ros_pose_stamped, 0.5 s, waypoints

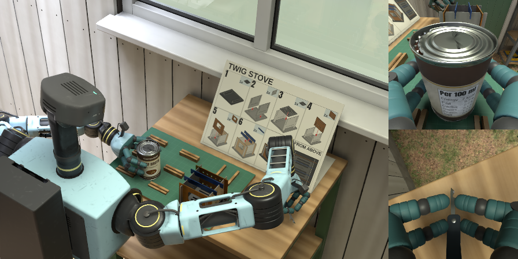R 498 -427 36, -14 -33 -93, -93 37 0, 4, tips 19 -11 106, 19 9 105, -19 15 108, -19 -13 108. L 414 37 66, 7 -96 -26, -100 -7 0, 64, tips 19 40 131, 19 -40 131, -19 -42 132, -19 42 131. Base. Camera -690 -845 1415, 64 41 -65, 56 -83 2
right_pose: {position: {x: 0.4984, y: -0.4274, z: 0.0364}, orientation: {x: 0.550, y: -0.815, z: 0.100, w: 0.152}}
right_gripper: {position: 0.0042}
right_thumb: {thumb_x: 0.0186, thumb_y: -0.0112, thumb_z: 0.1063}
right_index: {index_x: 0.0186, index_y: 0.0091, index_z: 0.1046}
right_middle: {middle_x: -0.0186, middle_y: 0.0148, middle_z: 0.1080}
right_ring: {ring_x: -0.0186, ring_y: -0.0131, ring_z: 0.1076}
left_pose: {position: {x: 0.4142, y: 0.0373, z: 0.0661}, orientation: {x: 0.580, y: -0.540, z: 0.446, w: 0.415}}
left_gripper: {position: 0.0639}
left_thumb: {thumb_x: 0.0186, thumb_y: 0.0398, thumb_z: 0.1310}
left_index: {index_x: 0.0186, index_y: -0.0402, index_z: 0.1310}
left_middle: {middle_x: -0.0186, middle_y: -0.0415, middle_z: 0.1315}
left_ring: {ring_x: -0.0186, ring_y: 0.0421, ring_z: 0.1307}
base: {forward: 0.0000, left: 0.0000, turn_left: 0.000}

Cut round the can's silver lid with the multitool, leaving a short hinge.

right_pose: {position: {x: 0.5040, y: -0.4147, z: 0.0192}, orientation: {x: 0.526, y: -0.775, z: 0.197, w: 0.290}}
right_gripper: {position: 0.0039}
right_thumb: {thumb_x: 0.0186, thumb_y: -0.0113, thumb_z: 0.1063}
right_index: {index_x: 0.0186, index_y: 0.0094, index_z: 0.1041}
right_middle: {middle_x: -0.0186, middle_y: 0.0088, middle_z: 0.1040}
right_ring: {ring_x: -0.0186, ring_y: -0.0068, ring_z: 0.1033}
left_pose: {position: {x: 0.4146, y: 0.0370, z: 0.0646}, orientation: {x: 0.580, y: -0.540, z: 0.446, w: 0.416}}
left_gripper: {position: 0.0492}
left_thumb: {thumb_x: 0.0186, thumb_y: 0.0291, thumb_z: 0.1302}
left_index: {index_x: 0.0196, index_y: -0.0221, index_z: 0.1279}
left_middle: {middle_x: -0.0176, middle_y: -0.0235, middle_z: 0.1295}
left_ring: {ring_x: -0.0176, ring_y: 0.0241, ring_z: 0.1287}
base: {forward: 0.0001, left: 0.0000, turn_left: 0.000}
